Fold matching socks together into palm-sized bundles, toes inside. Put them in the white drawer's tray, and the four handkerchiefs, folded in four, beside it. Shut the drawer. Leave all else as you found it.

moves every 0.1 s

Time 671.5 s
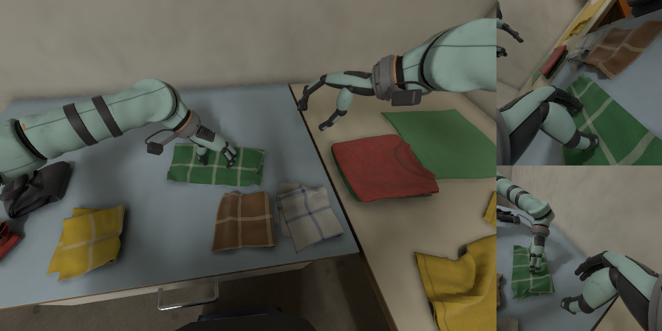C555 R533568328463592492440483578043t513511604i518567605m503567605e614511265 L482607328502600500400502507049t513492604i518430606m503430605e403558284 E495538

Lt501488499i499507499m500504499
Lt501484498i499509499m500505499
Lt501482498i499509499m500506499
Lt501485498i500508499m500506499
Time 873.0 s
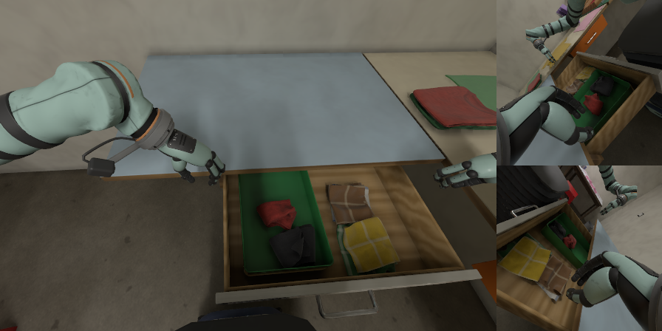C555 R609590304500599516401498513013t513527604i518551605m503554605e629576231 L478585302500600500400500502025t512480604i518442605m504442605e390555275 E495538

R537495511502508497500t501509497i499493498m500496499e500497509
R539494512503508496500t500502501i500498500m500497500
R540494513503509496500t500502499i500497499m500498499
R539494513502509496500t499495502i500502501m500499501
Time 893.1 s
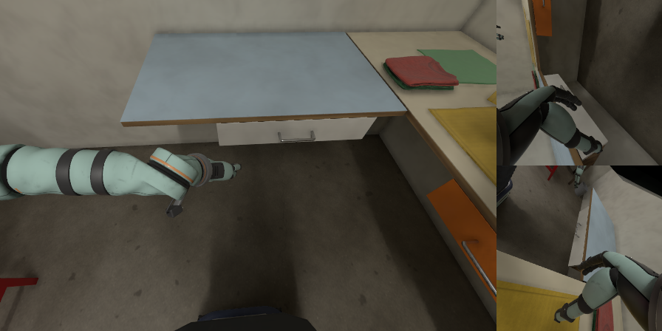C555 R657567324522595521412510545075t512496604i518583606m503583605e623557264 L482610324476575562403483484068t512501605i518420606m504420605e399556282 E495538

hold
L499498499499500500500
hold
Lt500501500
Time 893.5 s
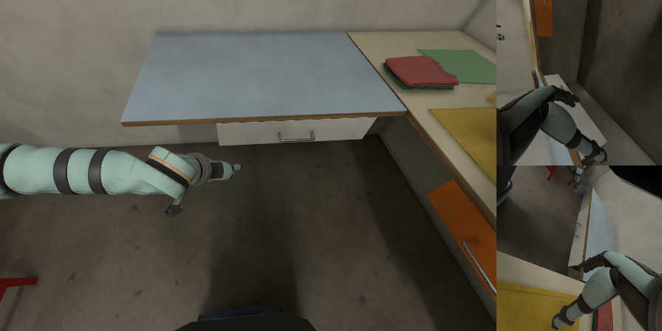C555 R656567324522595521412510545081t512489603i518587605m503590605e623557264 L481610324477576561403483484081t513510603i518411604m503411606e399556282 E495538

Ri500502499
hold
R499498498
hold
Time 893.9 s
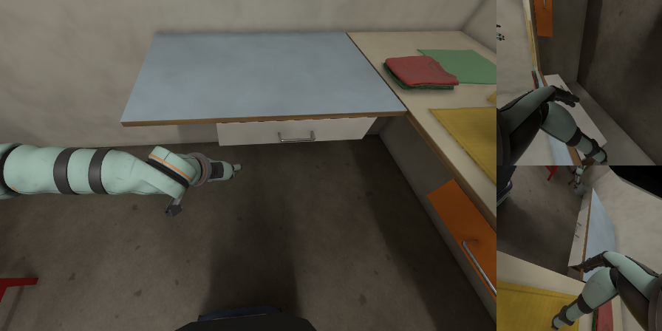C555 R656567324522595521411510545081t512489603i518586605m503590605e623557264 L481610324477576561403483484081t513511603i518411604m503411605e399556282 E495538

hold
hold
hold
hold
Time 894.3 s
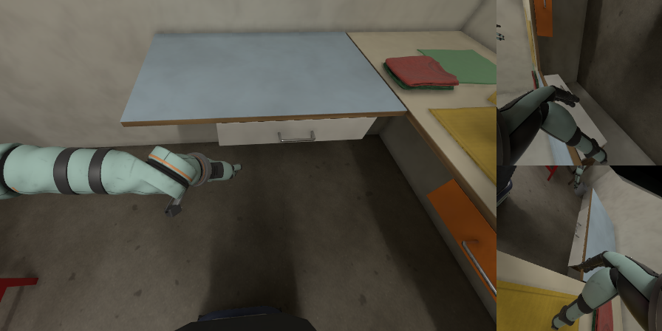C555 R657567324522595521411510545081t512489603i518585605m503590605e623557264 L481610324477576561403483484081t513511603i518411604m503411605e399556282 E495538

done
